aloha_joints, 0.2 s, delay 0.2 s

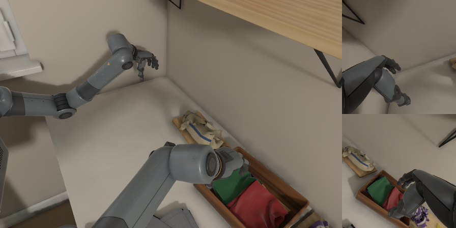R joints 87 80 -81 103 78 -43 35, 691 -242 213, 17 5 -98, 94 28 18, 71, tips 17 3 124, 28 91 125, 6 91 125, -17 91 121. L joints 43 29 -2 93 1 -95 37, 684 369 203, 18 10 -98, -83 -51 -21, 77, tips 16 0 124, 28 -93 125, 6 -94 124, -17 -94 121. Torso joints 532. Camera 405 -538 740, 31 70 -64, 92 -38 3
[0.743, 0.499, -0.041, 1.625, 0.017, -1.650, 0.637, 0.81, 0.016, 0.000, 0.124, 0.028, -0.093, 0.125, 0.006, -0.094, 0.124, -0.017, -0.094, 0.121, 1.514, 1.404, -1.414, 1.800, 1.363, -0.751, 0.615, 0.74, 0.017, 0.003, 0.124, 0.028, 0.091, 0.125, 0.006, 0.091, 0.125, -0.017, 0.091, 0.121, 0.532]

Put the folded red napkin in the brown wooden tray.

[0.751, 0.501, -0.038, 1.628, 0.019, -1.662, 0.634, 0.92, 0.017, 0.006, 0.124, 0.028, -0.099, 0.125, 0.006, -0.100, 0.124, -0.017, -0.100, 0.121, 1.515, 1.483, -1.392, 1.952, 1.340, -0.787, 0.674, 0.88, 0.017, -0.003, 0.124, 0.028, 0.097, 0.125, 0.006, 0.097, 0.125, -0.017, 0.097, 0.121, 0.532]
